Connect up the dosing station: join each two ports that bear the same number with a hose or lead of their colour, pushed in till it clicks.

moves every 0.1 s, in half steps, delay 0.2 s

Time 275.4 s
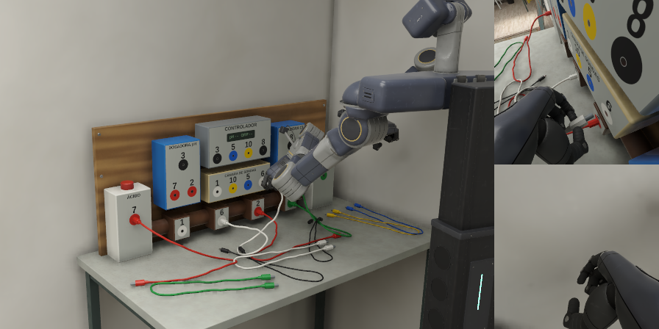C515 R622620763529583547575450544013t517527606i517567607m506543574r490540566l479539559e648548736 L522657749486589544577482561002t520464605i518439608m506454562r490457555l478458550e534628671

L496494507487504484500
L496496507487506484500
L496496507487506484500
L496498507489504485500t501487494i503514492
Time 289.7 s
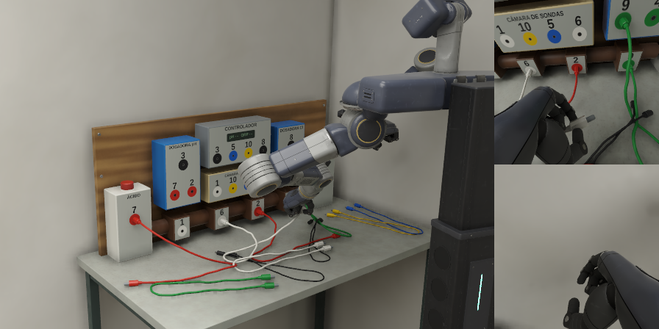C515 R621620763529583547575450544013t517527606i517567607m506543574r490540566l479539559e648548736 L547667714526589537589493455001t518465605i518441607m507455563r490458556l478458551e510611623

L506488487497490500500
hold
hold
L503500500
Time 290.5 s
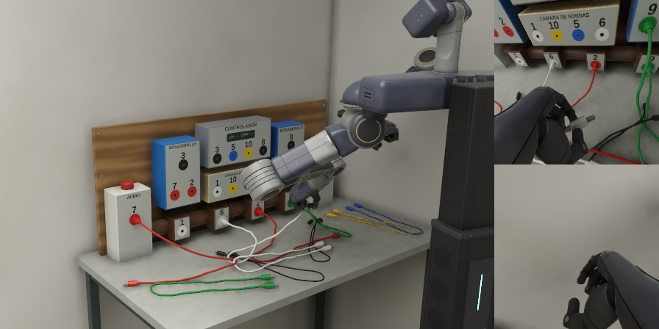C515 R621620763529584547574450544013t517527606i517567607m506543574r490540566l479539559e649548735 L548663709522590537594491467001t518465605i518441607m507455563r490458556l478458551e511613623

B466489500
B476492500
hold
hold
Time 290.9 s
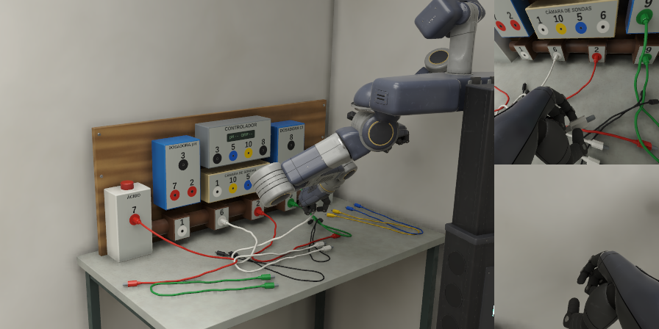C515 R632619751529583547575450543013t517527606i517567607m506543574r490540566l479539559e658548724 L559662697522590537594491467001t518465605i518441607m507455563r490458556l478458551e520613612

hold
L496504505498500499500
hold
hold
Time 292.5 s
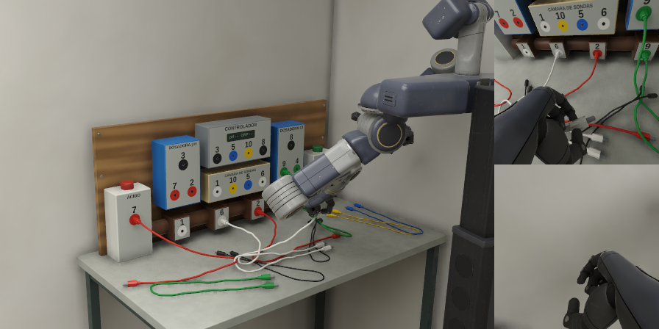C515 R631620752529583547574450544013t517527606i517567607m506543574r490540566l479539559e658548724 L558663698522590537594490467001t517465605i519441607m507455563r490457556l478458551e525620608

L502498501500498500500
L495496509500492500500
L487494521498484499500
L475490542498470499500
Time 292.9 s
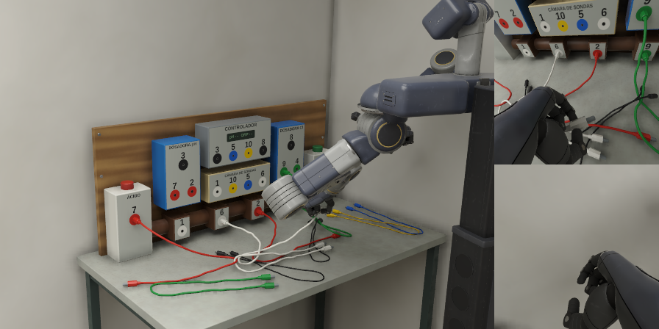C515 R631620752529583547575450544013t517527606i517567607m506543574r490540566l479539559e658548724 L558663698522590537594490468001t517465605i519441607m507455563r490457556l478458551e525621609

L464484561497458497500
L456482573495448496500e527532610
L451482579495442496500e522510622
L451480582498440496500e519492622
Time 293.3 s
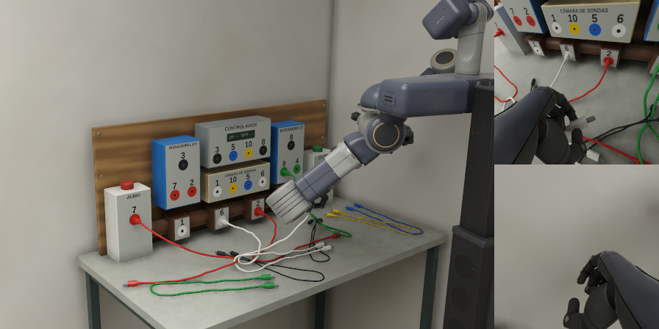C515 R631620752529583547574450544013t517527606i517567607m506543574r490540566l479539559e658548724 L550660709514591539599488493001t517465605i519441607m507455563r490457556l478458551e530628626

L451478582498440496500e519478619
L451478582498442496500e520468612
L451480579500448494500e522460600
L453490573501460496500e522460582
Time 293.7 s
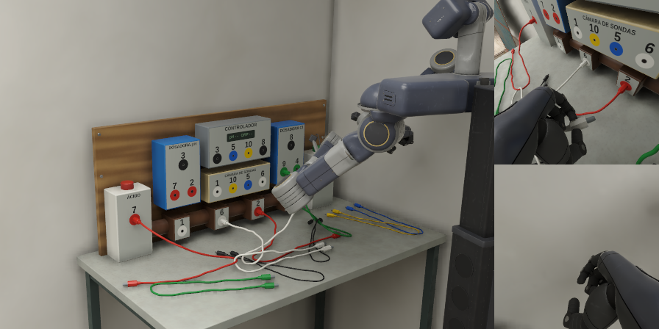C515 R631620752529583547574450544013t517527606i517567607m506543574r490540566l479539559e658548724 L538657727499592539591485537001t517465605i519441607m507455563r490457556l478458551e534624652

L454498566501472498500e519462567
L458506556500484500500e517468548
L465510544e513476534
L474508530502500501500e509482523
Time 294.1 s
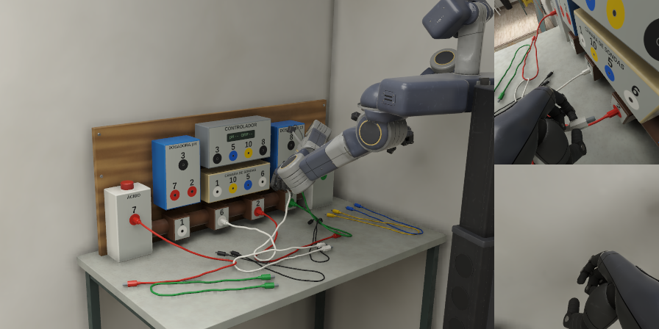C515 R631620752529583547575450544013t517527606i517567607m506543574r490540566l479539559e658548724 L528656743491592538577482561001t517465605i519441607m507455563r490457556l478458551e539616667

L483506517
L492502506
hold
hold
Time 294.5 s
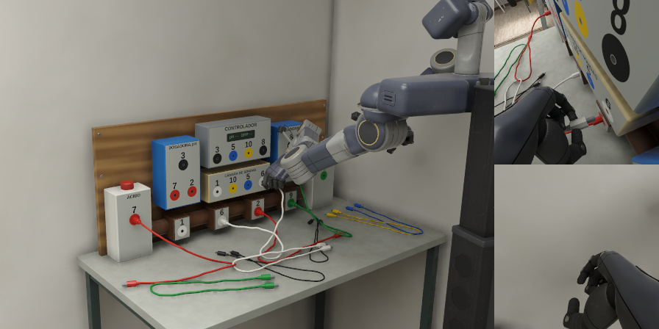C515 R631620752529583547575450544013t517527606i517567607m506543574r490540566l479539559e658548724 L523658749491592538577482562001t517465605i519441607m507455563r490457556l478458551e540614670

Lt505477484i506526479
hold
hold
hold
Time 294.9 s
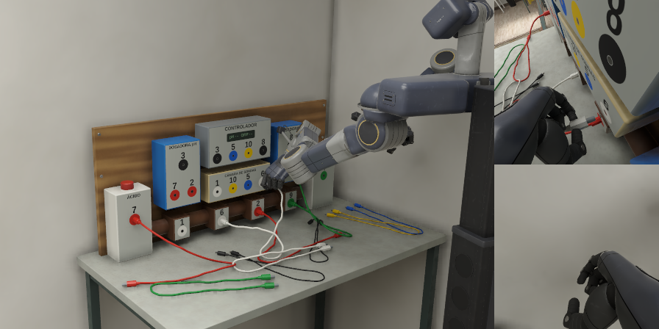C515 R631620752529583547575450544013t517527606i517567607m506543574r490540566l479539559e658548724 L522658749491592538577482561001t518465605i519441607m507455563r490457556l478458551e540614670

hold
hold
L499498502504498501500
L498498506507496501500
L496498507510496501500
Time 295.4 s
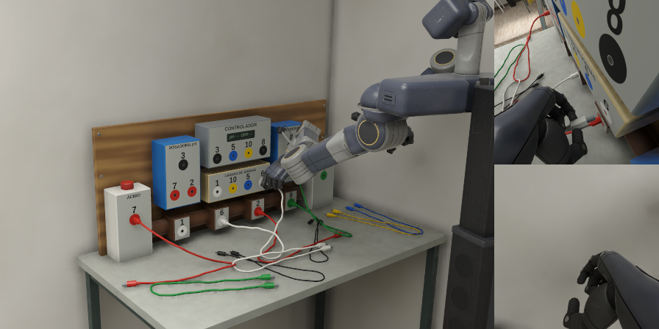C515 R631620752529583547575450544013t517527606i517567607m506543574r490540566l479539559e658548724 L522658749490592539577482561001t518465605i519441607m507455563r490457556l478458551e540614670

L495500509510496501500
L495500506
L498498506
L499496504
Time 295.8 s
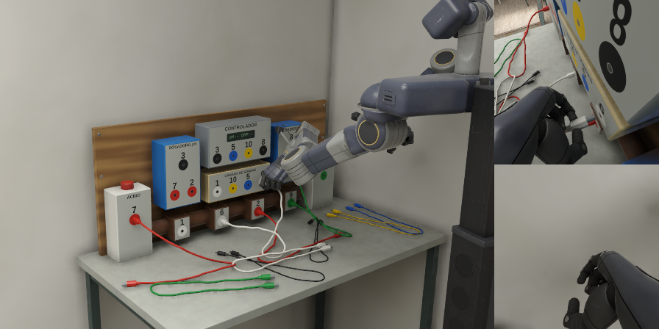C515 R631620752529583547575450544013t517527606i517567607m506543574r490540566l479539559e658548724 L521658752489589544575478562001t518465605i519441607m507455563r490457556l478458551e540615669

L497496503
L497498503
L499498504
L498498506
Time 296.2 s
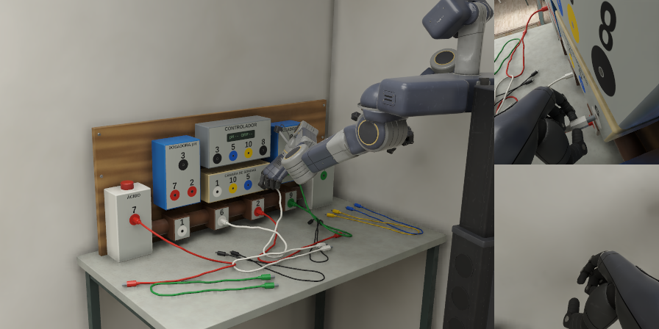C515 R631620752529583547575450544013t517527606i517567607m506543574r490540566l479539559e658548724 L520658753489589544575478562001t518465605i519441607m507455563r490457556l478458551e540614670

L495498506
L494496508
L494496508
L495496509
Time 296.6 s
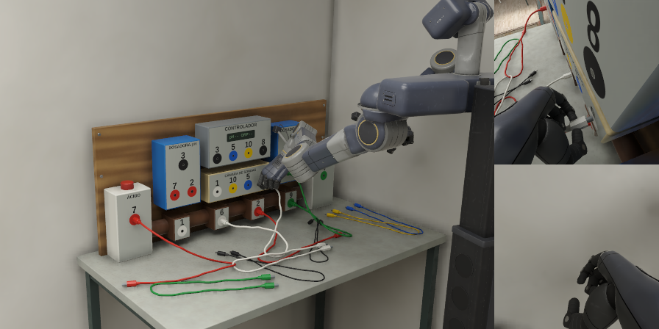C515 R631620752529583547575450544013t517527606i517567607m506543574r490540566l479539559e658548724 L519658754489589544575478563001t517465605i519441607m507455563r490457556l478458551e541613672

hold
hold
L494494510500498500500
L493494515
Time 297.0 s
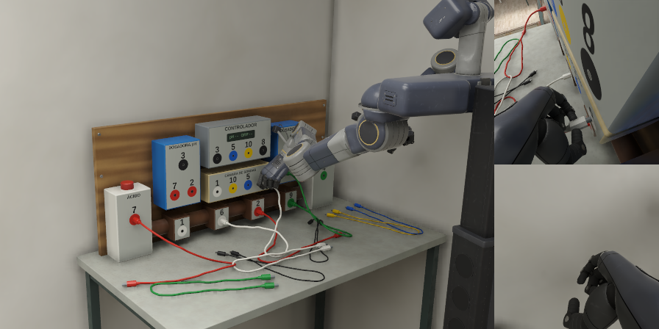C515 R631620751529583547575450544013t517527606i517567607m506543574r490540566l479539559e658548724 L519658754489589544575478563001t517464605i518441607m507455563r490457556l478458551e541613672

L493494515500498500500
L491492516502498501500
L490494521502498501500t505477484i506526481
L488492524500498500500
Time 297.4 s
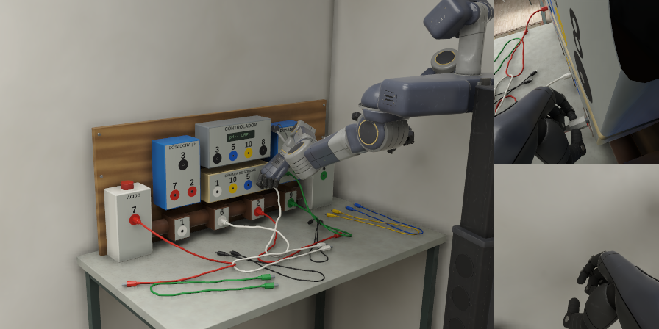C515 R632619751529583547575450544013t517527606i517567607m506543574r490540566l479539559e658548724 L518658755488590543573479565001t516464604i518441607m507455563r490457556l478458551e543611674

L485492527501498498500
L485492527
L486492525502500501500
hold
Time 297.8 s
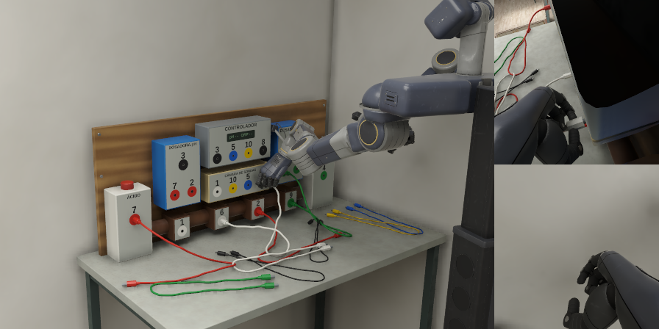C515 R632619751529583547575450544013t517527606i517567607m506543574r490540566l479539559e657548724 L517658757488590542571478567000t513463603i518439607m507455563r490457556l478458551e545609677

hold
hold
L495494512t506484490i505522486
L499494507502504501500t502494497i501509496
L502496501t500501500i500500501
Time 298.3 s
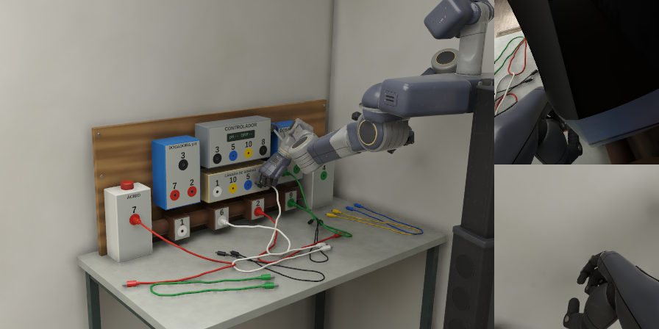C515 R631619751529583547575450544013t517527606i517567607m506543574r490540566l479539559e657548724 L517658757487590542570478568000t513462603i518439607m507455563r490457556l478458551e545609677

L504496495t500502500i500499500
L509490489t500504501i500498500
L514484483t500505500i500498499
L525474471t502507502i500497499m500501505r500501504l501502503
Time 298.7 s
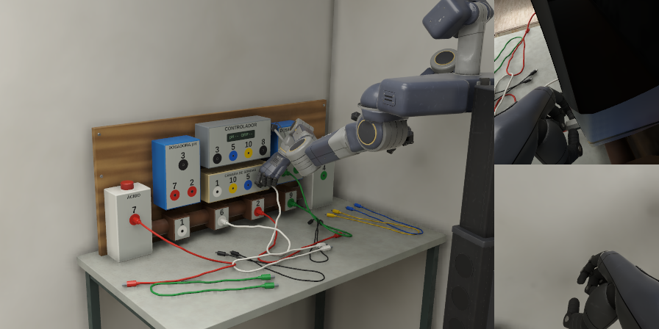C515 R631620752529584547575450544013t517527606i517567607m506543574r490540566l479539559e658548724 L517657757487589543571478567003t512464603i518436608m507455563r490457556l478458551e543610675

L536470457t503506502i499497499m500502507r500501503l501503504e480510475
L545478441t504504502i500498500m500502508r500502507l500501504
L552490434i500500501m500500506r500501504l500501502
L544496443l500500502
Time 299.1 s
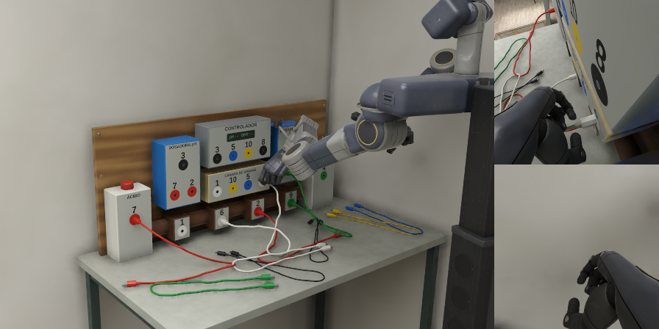C515 R631620752529583547575450544013t517527606i517567607m506543574r490540566l479539559e658548724 L523652750487589543572478566012t515472605i517433607m507457569r490458559l478460554e539614669

L532498459t501500501i500501500m500499502r500500502
L518498479r500500502l501500502
Lr500500502
Lr500500502l500500502
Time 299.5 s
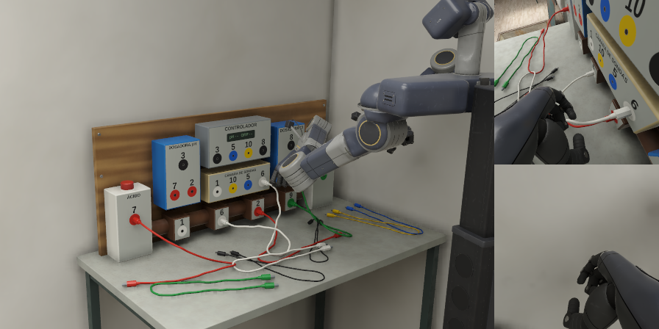C515 R631620752529583547575450544013t517527606i517567607m506543574r490540566l479539559e658548724 L531651739487589543571478566013t517473606i517433608m507456573r490459563l478460556e538619664

Lm500500501r500500502l500500502
hold
Lt501503504i499496506
Lt501513513i498484515
Lt501527517i498470516
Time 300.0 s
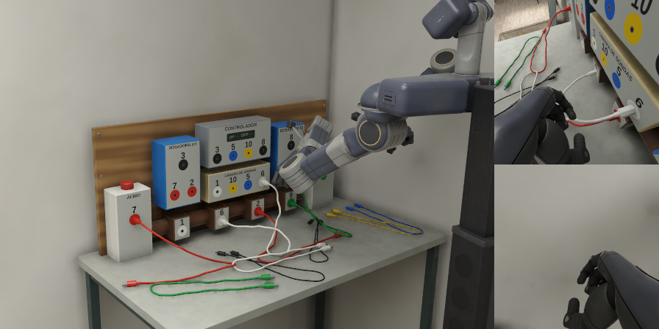C515 R631620752529584547575450544013t517527606i517567607m506543574r490540566l479539559e658548724 L531651739488590543571478567013t517472607i517433608m507456574r490459566l478460559e538619664

Lt499534512i499468509
Lt499526504
Lt497513499i500491498
Lt498505498i500498499
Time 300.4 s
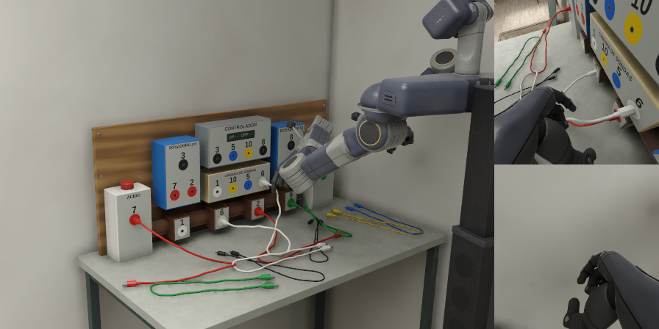C515 R631620752529583547575450544013t517527606i517567607m506543574r490540566l479539559e658548724 L531651739488590543571478567061t518504625i515399625m507456574r490459566l478460559e538619664

Lt498502499
Lt499497501i500502501
L504500495500506500500t500486501i500510500
L505502491502512501500t500483501i500511500
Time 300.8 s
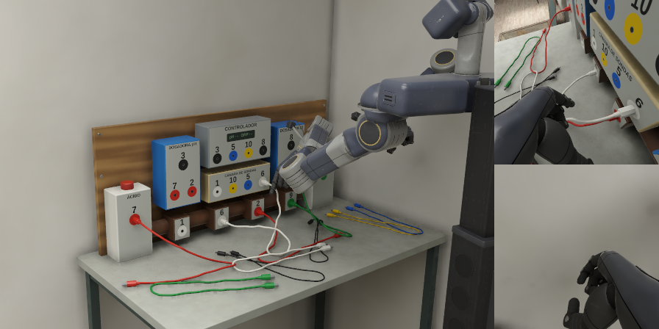C515 R631620752529583547575450544013t517527606i517567607m506543574r490540566l479539559e658548724 L531651739488590543571478567070t515512623i515398625m507456574r490459566l478460559e538619664

L509506484500524503500t500488500i500510499e483510470
L514512475500538503500t500489500i500511500e478514452
L518514470502548504500t500486500i500513500e475520437
L517514467502554504500t500487500i500513500
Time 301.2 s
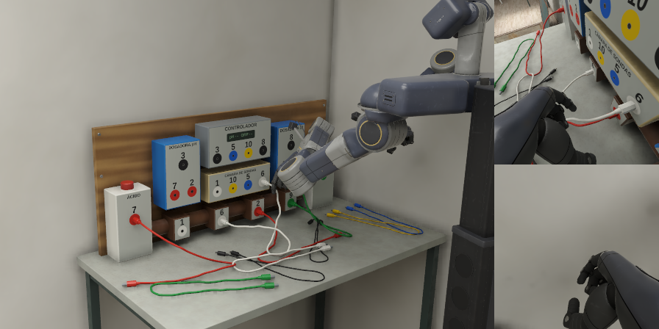C515 R631620752529584547575450544013t517527606i517567607m506543574r490540566l479539559e658548724 L532653737492589544580479556047t515495624i515411625m507456574r490459566l478460559e535622657

L519516466502558504500t500489500i500512500
L520516467503558505500t500491500i500512500e482516416
L520516467505558504500t500492500i500505500e483510415
L520516467503558503500t500498500i500505500e488506413
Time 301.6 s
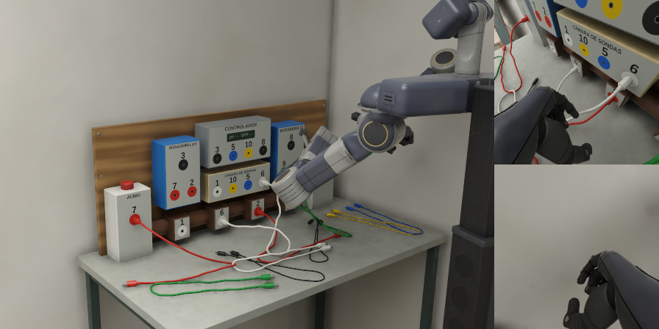C515 R631620752529584547575450544013t517527606i517567607m506543574r490540566l479539559e658548724 L537656730509589545596481518024t515481625i515427625m507456574r490459566l478460559e531626640

L521518466503558503500t500496500e493504413
L523522461505558504500t501493498i501509498m500500499r500500499e496498410
L526532451506556505500t500499500i500501500m499500500r500501500e499492402
L531540442509556508500t500499500e503484395
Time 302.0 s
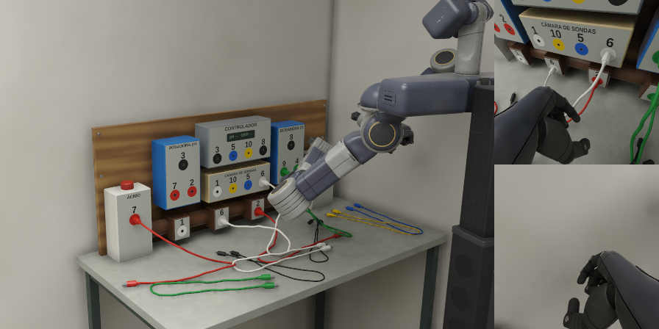C515 R631620752529584547575450544013t517527606i517567607m506543574r490540566l479539559e658548724 L542660723526588540595484475015t515475625i515433625m507456574r490459566l478460559e529627620

L535546435512558508500e506472395
L539550430512556508500e498454404
L539550433512552505500r500499500e489442427
L534546439510546503500e481438452
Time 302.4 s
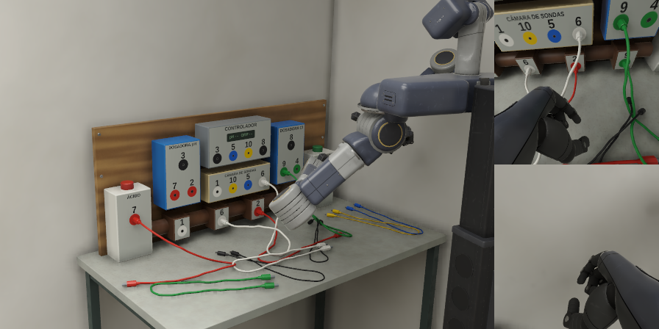C515 R631620752529583547575450544013t517527606i517567607m506543574r490540566l479539559e658548724 L549670710537587533577492436012t515473624i515434625m506456574r490460566l478460559e530621597

L523534454509534502500
L516520472506522500500l501501500
L509510487503512500500
hold
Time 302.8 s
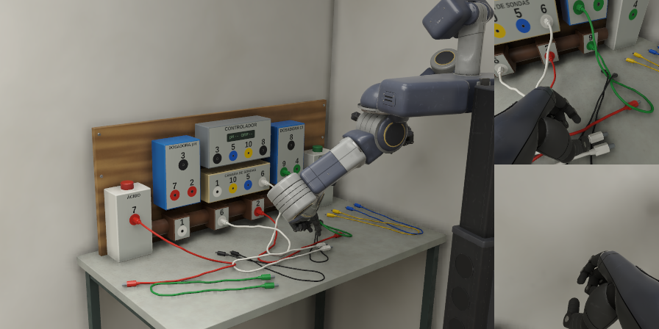C515 R631620752529583547574450544013t517527606i517567607m506543574r490540566l479539559e658548724 L555679698544586527554499416012t515472624i515434625m506456574r490460566l478460559e526611590

hold
hold
hold
hold
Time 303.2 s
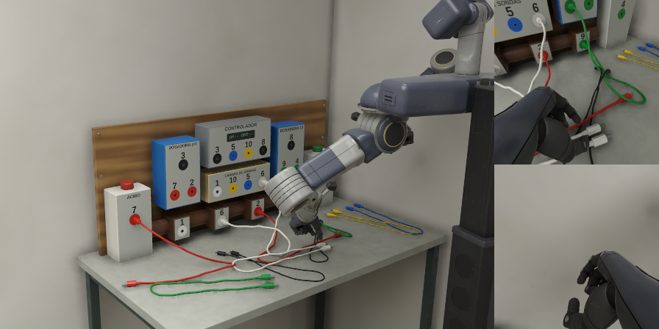C515 R631620752529583547574450544013t517527606i517567607m506543574r490540566l479539559e658548724 L556679697545586526551500414012t515472624i515434625m506456574r490460566l479461559e526609590

hold
L503498500
hold
L503498500
hold
L506502502497500503500
L514508515492496512500
L523516525487490521500
L525526529485488524500
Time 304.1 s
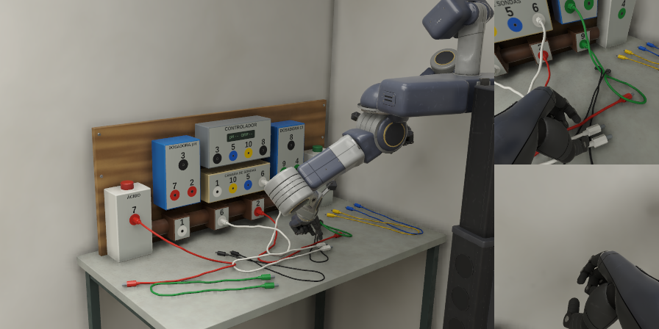C515 R631620752529583547574450544013t517527606i517567607m506543574r490540566l479539559e658548724 L556680698543587525552499414012t515472624i515434625m506456574r490460566l479461559e527614591

L522532524487488521500
L512534513492494512500
L506532502
L501526498
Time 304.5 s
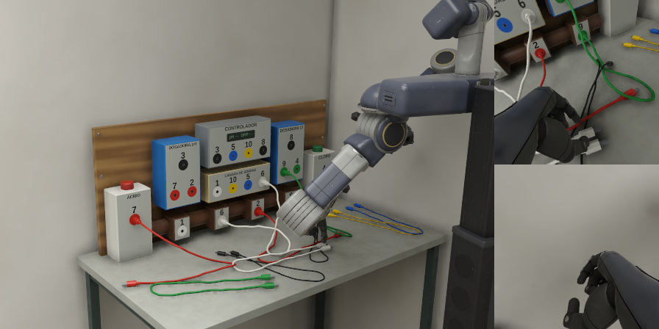C515 R631620752529584547575450544013t517527606i517567607m506543574r490540566l479539559e658548724 L560686704528594520559500419012t515472624i515434625m506456574r490460566l479461559e536629598

L501518496
Lt499500500
hold
L501512498i499499500
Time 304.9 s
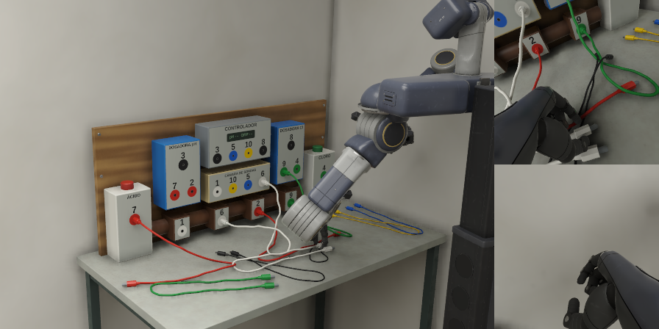C515 R631620751529583547575450544013t517527606i517567607m506543574r490540566l479539559e658548724 L560690704527594520558501419012t516472624i516435625m506456574r490460566l479461559e537630598

hold
hold
Lt500503501i499494502
Lt500513502i499482503
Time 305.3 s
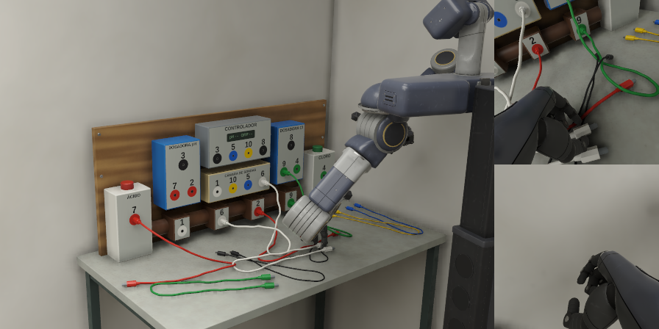C515 R631620752529583547575450544013t517527606i517567607m506543574r490540566l479539559e658548724 L560690704526594520558501419011t515472624i516436625m506456574r490460566l479461559e537630598

Lt500527502i499468502
Lt500534498i499462499
Lt500527496i499463497
hold
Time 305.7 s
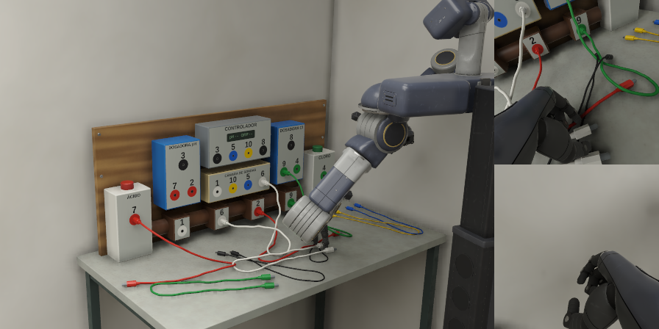C515 R631620751529583547575450544013t517527606i517567607m506543574r490540566l479539559e658548724 L561690704527594520558501419035t515491627i516426628m506456574r490460566l479461559e537630598

Li500488496
Li500492497
hold
hold
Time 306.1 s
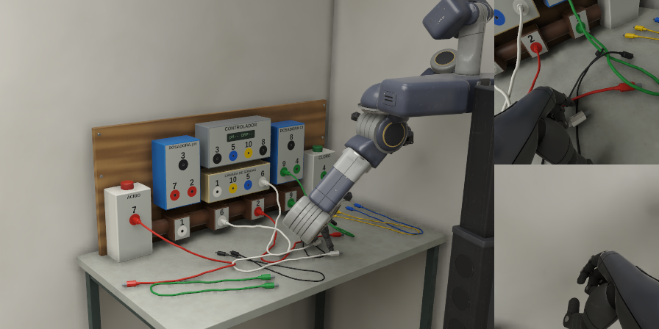C515 R631620752529584547574450544013t517527606i517567607m506543574r490540566l479539559e658548724 L560691704526594519558500419070t515511623i515396624m506456574r490460566l479461559e538630598

L500494500500496500500t500494502i499502501
L497486503500492500500t500491502i499509502
L499488504501492498500t501488503i500508503
L499494504501492498500t501473501i500523504m501500497r500500497l500499498
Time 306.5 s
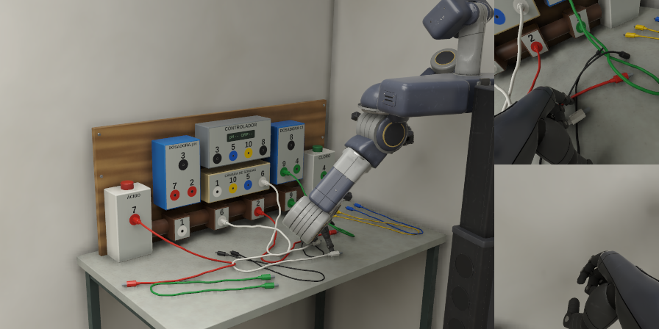C515 R631620752529583547575450544013t517527606i517567607m506543574r490540566l479539559e658548724 L560691704526595520560500420069t515509624i515394624m506456574r490460566l479461559e538631598

L497498503500492500500t500497499i500506500m501500500r500501500l500500501
L499500504500492500500i500500499r500500501l500500501
L499500504501492498500t500508499i500494498
L499498504501492498500t500500499i500501499
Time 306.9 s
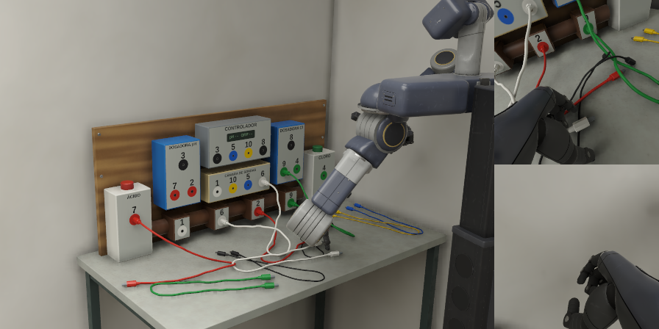C515 R631620752529583547575450544013t517527606i517567607m506543574r490540566l479539559e658548724 L559690705525594522565500424044t515492625i515411627m507456573r490460565l479461559e541633598

L499498504501492498500t500496497
L499500504500494500500t500495494i500504497
L499502504500494500500t500496493i500505493
L500504506501492498500t500490500i500510500m500500499r500500499l500500499
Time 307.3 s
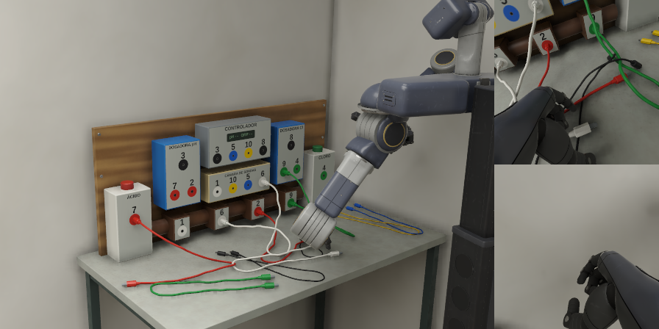C515 R631620752529583547575450544013t517527606i517567607m506543574r490540566l479539559e658548724 L558690707525594524569500428046t515495623i515410625m507456574r490460566l479461560e543635599

L502506504t501476497i502525494m500500497r500500497l500500498
L502508501t500498494i500502492m499500500r500501500l501500500
L503508500t500506493i500494492r500500501l500500501
L504508501t499510493i499489493m500500502l500500501
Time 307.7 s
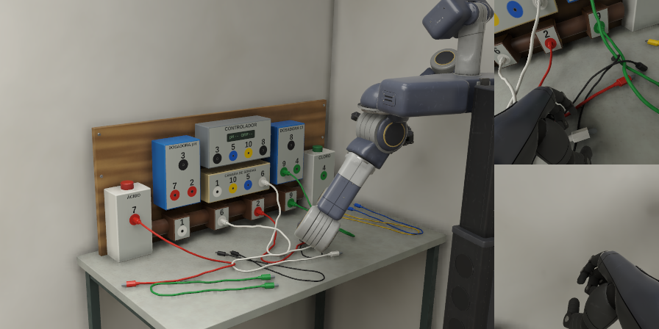C515 R631620752529583547575450544013t517527606i517567607m506543574r490540566l479539559e658548724 L558691708525594525572499431020t516478619i516429620m507456572r490460565l479461559e545637600

L504508501t500501493i500499492
L503510500t501496494i501503494
L503510500t501495496i501504497
L503510500i500505500
